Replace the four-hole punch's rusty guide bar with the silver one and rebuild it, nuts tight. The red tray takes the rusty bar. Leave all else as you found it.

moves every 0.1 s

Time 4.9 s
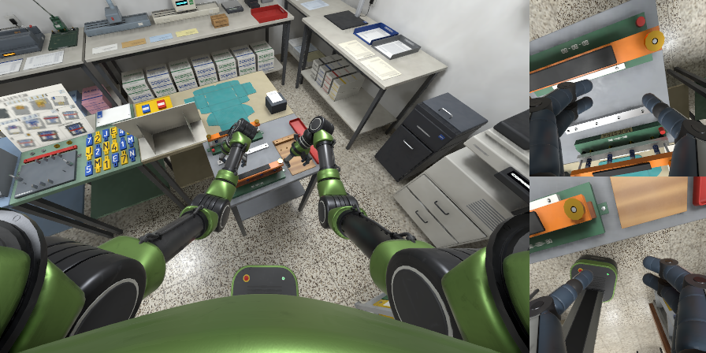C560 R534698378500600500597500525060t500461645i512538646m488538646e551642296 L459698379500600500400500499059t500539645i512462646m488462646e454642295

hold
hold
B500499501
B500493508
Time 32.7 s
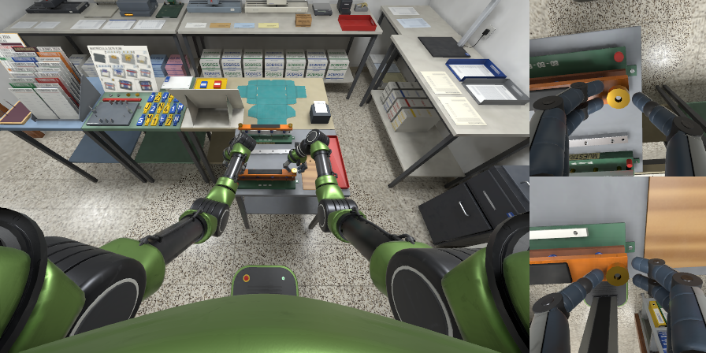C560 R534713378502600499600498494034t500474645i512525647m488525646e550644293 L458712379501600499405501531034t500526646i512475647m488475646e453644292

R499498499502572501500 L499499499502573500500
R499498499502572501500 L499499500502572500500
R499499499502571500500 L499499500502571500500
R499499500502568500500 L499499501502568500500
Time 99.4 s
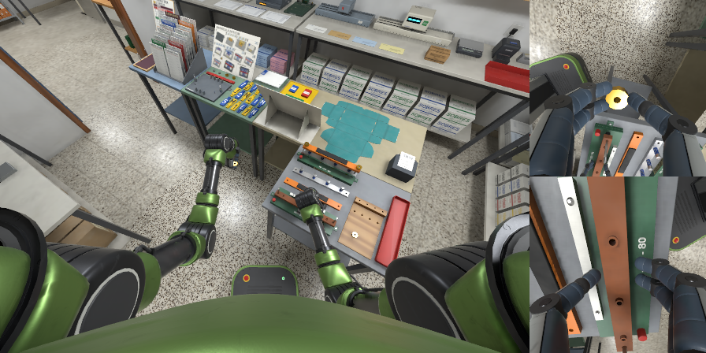C560 R545730334500600499448499414040t500471646i512528646m488528647e552659235 L458698380500600500537500593018t500520645i512485647m488483646e443652278

Rt500505500m500494500
Rt500505500i500495500m500494500
Rt500505500i500495500m500494500
Rt500501500m500494500
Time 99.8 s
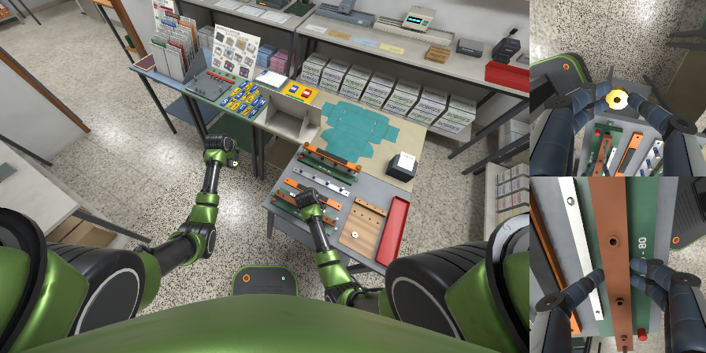C560 R545730334500600499448499414028t500477646i512522646m488521647e552659235 L458698380500600500537500593018t500520645i512485647m488483646e443652278

Rt500499500i500495500m500499500
Rt500512496i500492498m500491497
Rt500525489i500484494m500483493
Rt500533483i500478490m500476489
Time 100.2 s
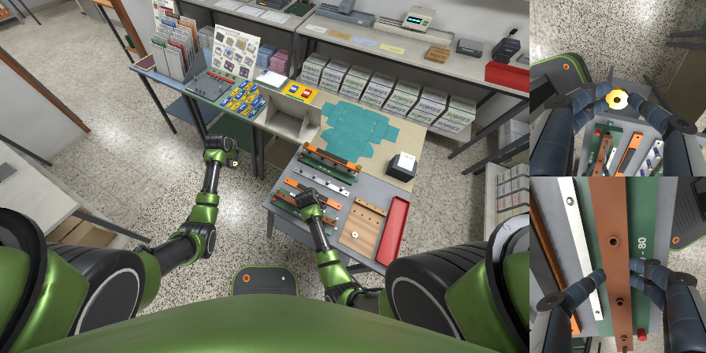C560 R545730334500600499448499414024t500479645i512520647m488520647e552659235 L458698380500600500537500593018t500520645i512485647m488483646e443652278

R500494499t500531484i500477490m500476489
R500485499t500530485m500475489
R500473499t500529486i500476490
R500463499
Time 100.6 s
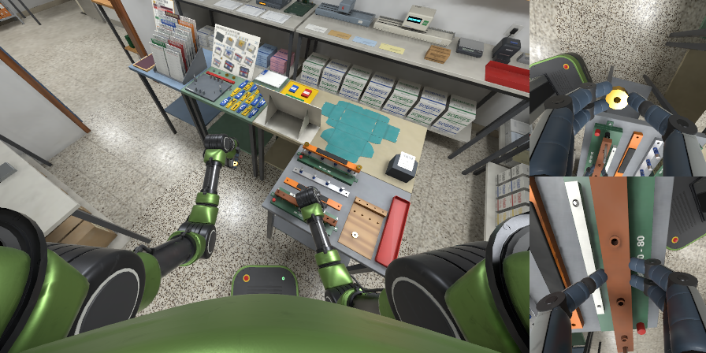C560 R545725334500600499448499414023t500480644i512520646m488520647e552659235 L458698379500600500537500593018t500520645i512485647m488483646e443652277

R500456499
R499453499
R500453499
R501453498
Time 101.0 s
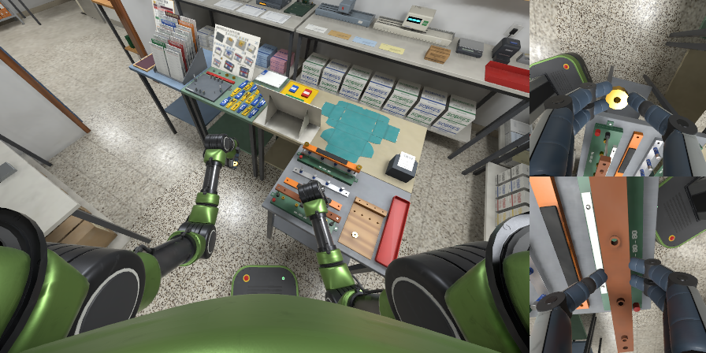C560 R545711334500600499448499414023t500480644i512520646m488520647e552659234 L458698380500600500537500593018t500520645i512485647m488483646e443652278

R508458497500503500500
R520466494500508500500
R534480491500515500500
R546495488500520500500
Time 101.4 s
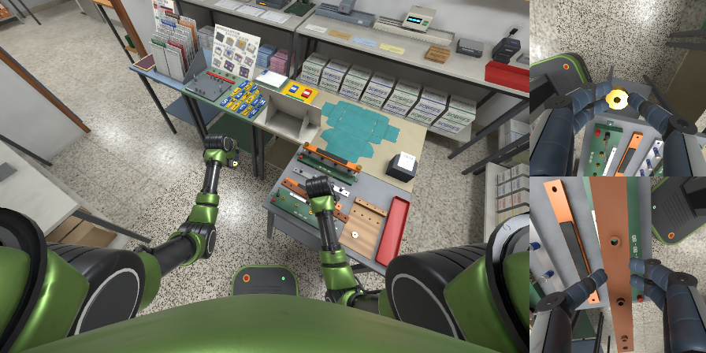C560 R552701332500600500440499420023t500480644i512520646m488520647e552659234 L458698379500600500537500593018t500520645i512485647m488483646e443652278

R554506486500523500500
R558512485500524499500
R560514484500525499500
R561515484500525499500
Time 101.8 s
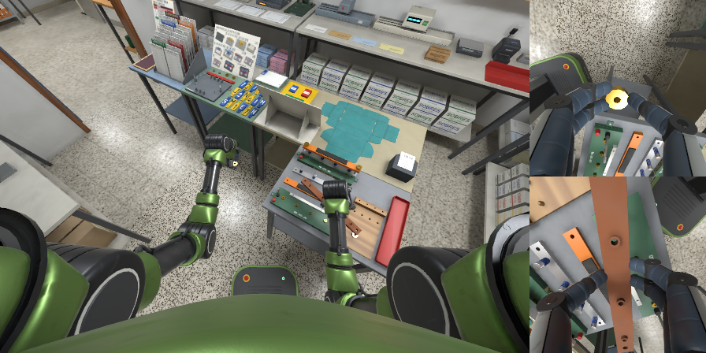C560 R571705328499600499421499439023t500480644i512520646m488520647e550659232 L458698380500600500537500593018t500520645i512485647m488483646e443652278

R561515484500525499500
R561515484500526499500
R561514485500526499500
R561514485500526499500
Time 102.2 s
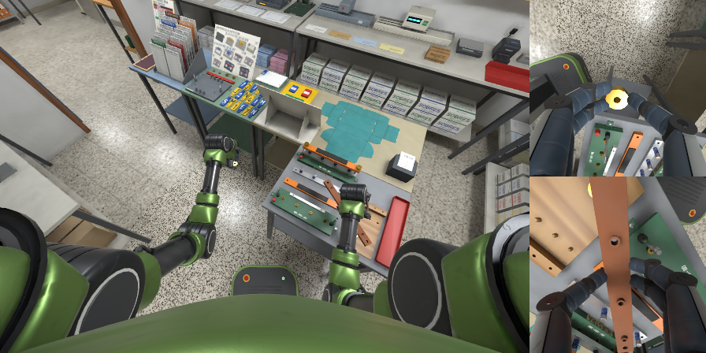C560 R591710323499600500407499464023t500480644i512520646m488520647e548659234 L458698380500600500537500593018t500520645i512485647m488483646e443652278

R561514485500525499500
R561514484500525499500
R562514484500525499500
R562514485500526499500
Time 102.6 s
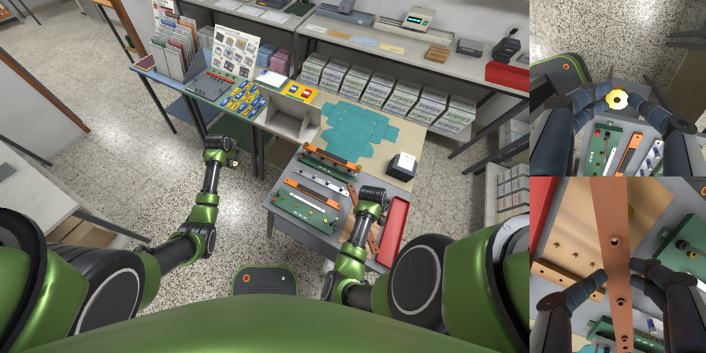C560 R610715318499600500400499492023t500480644i512520646m488520647e550659241 L458698380500600500537500593018t500520645i512485647m488483646e443652278

R561514485500526499500
R561514485500526499500
R561514484500525499500
R561514485500525499500
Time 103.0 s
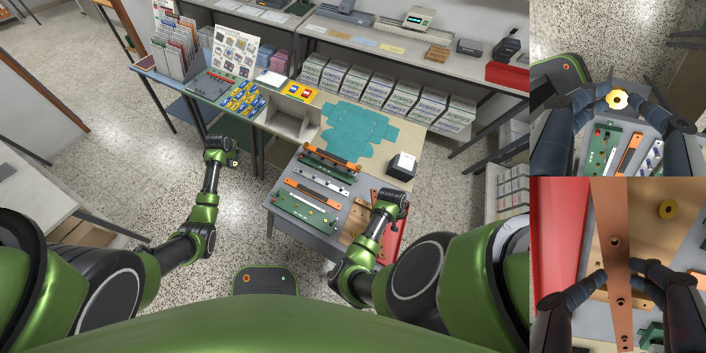C560 R630721313498600500402498520023t500480644i512520646m488520647e556659250 L458698379500600500537500593018t500520645i512485647m488483646e443652277

R560514485499525499500t500528487i500475489m500474489
R558513485499524499500
R551511487500522499500
R541507489500517499500
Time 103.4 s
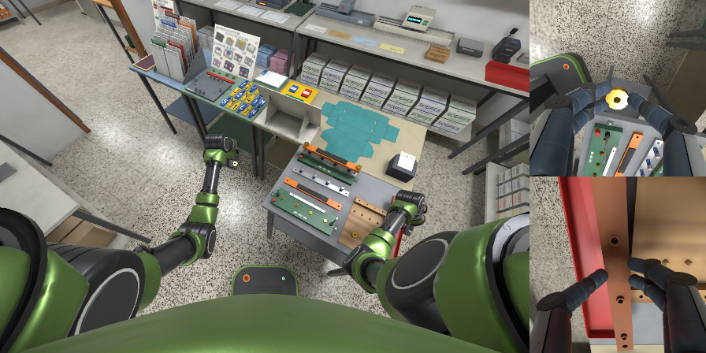C560 R646725309499600500410499543023t500480644i512520646m488520647e568656259 L458698379500600500537500593018t500520645i512485647m488483646e443652277

R528504492500512499500
hold
hold
hold
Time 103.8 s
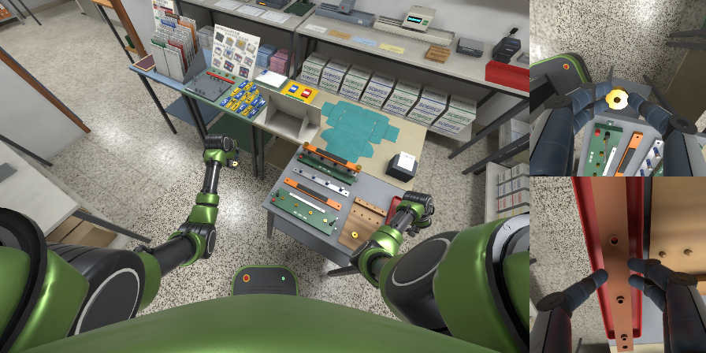C560 R653727308499600500415499552023t500480644i512520646m488520647e574654262 L458698379500600500537500593018t500520645i512485647m488483646e443652277

hold
hold
R501506500
R501514500
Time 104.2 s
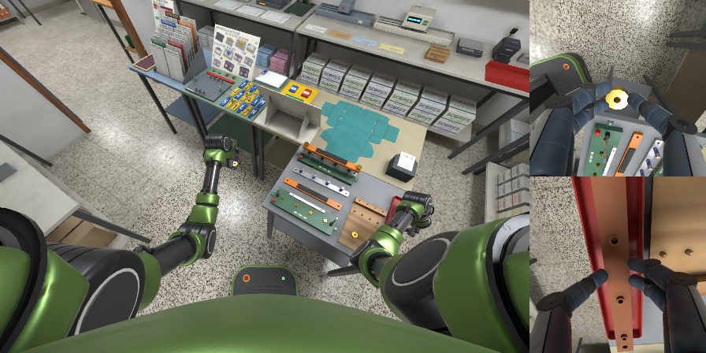C560 R654728308499600500415499552023t500480644i512520646m488520647e574654262 L458698379500600500537500593018t500520645i512485647m488483646e443652277

R501519500
R500519500
R499517500
R499515499
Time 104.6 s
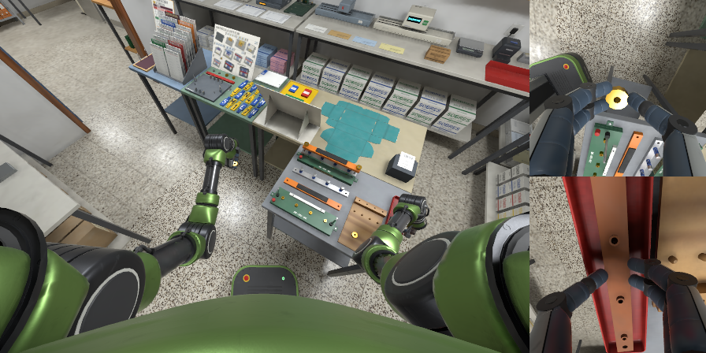C560 R654735308499600500415499552023t500480644i512520646m488520647e576653264 L458698379500600500537500593018t500520645i512485647m488483646e443652277

R499509499
hold
hold
hold
R499499499t500521492i500481492m500480492
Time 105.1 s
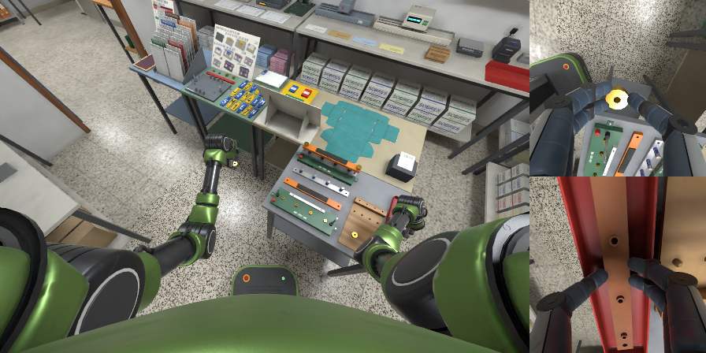C560 R654737308499600500415499552023t500480644i512520646m488520647e577652265 L458698379500600500537500593018t500520645i512485647m488483646e443652277

Rt500507498i500493498m500493498
R499497499t500499500i500501500m500501500
R498494499t500498500i500502500m500502500
R498486499t500498499i500504500m500504500
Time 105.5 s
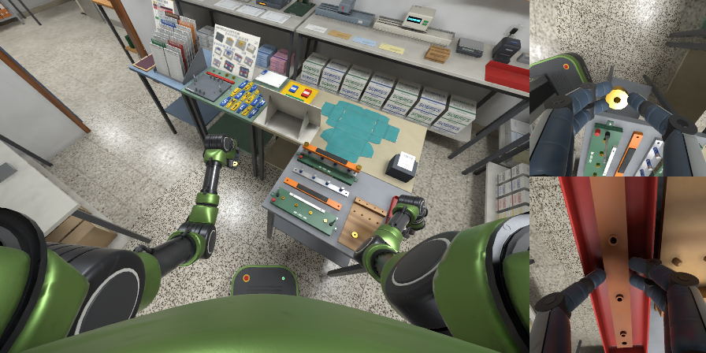C560 R654736308499600500415499552027t500477645i512521646m488521647e577652264 L458698379500600500537500593018t500520645i512485647m488483646e443652277

R497475500500499500500
R491462506500495500500t500498500i500503500m500504500
R483454513500491500500i500502500
R471462522500485500500t500498501
